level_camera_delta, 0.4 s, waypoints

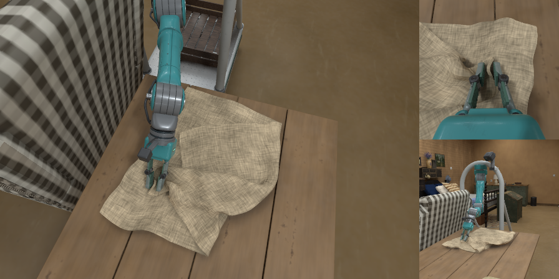R -124 623 177, -18 70 -69, -97 0 25, 18. Camera 1463, 4 89 45, 100 -4 0

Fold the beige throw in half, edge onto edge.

R510500499501500500488
